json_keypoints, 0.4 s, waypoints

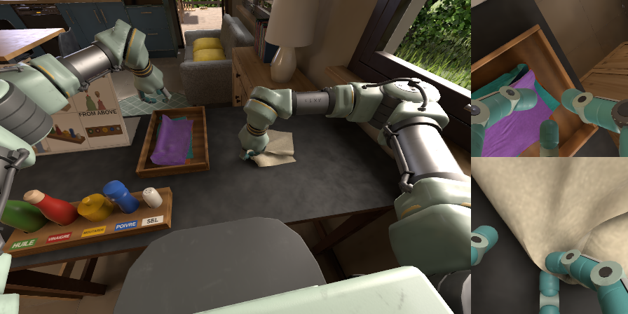R 511 -134 22, 25 4 -97, -95 -16 -25, 34, tips 0 -58 147, 6 1 145, -9 5 147. L 745 166 143, 51 3 -86, 86 -3 50, 26, tips 0 21 147, 18 -11 147, -18 -11 147. Base. Head -10 48. Camera 104 -14 478, 65 -12 -75, -17 -98 0
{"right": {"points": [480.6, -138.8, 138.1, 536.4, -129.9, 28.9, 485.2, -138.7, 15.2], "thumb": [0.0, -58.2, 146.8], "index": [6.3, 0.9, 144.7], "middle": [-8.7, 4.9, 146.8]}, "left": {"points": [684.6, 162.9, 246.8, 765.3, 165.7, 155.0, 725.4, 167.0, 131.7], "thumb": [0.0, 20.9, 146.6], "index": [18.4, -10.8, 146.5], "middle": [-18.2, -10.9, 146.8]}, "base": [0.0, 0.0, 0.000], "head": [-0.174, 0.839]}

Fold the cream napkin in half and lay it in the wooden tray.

{"right": {"points": [467.7, -118.9, 138.1, 516.4, -111.2, 27.0, 479.2, -117.6, 17.1], "thumb": [0.0, -58.0, 146.8], "index": [3.9, 2.3, 144.1], "middle": [-3.4, 2.3, 144.0]}, "left": {"points": [684.6, 162.8, 246.8, 765.4, 165.5, 155.1, 725.3, 166.8, 131.6], "index": [19.2, -11.0, 146.7], "middle": [-19.0, -11.2, 146.5]}, "base": [0.1, 0.0, 0.000], "head": [-0.176, 0.839]}
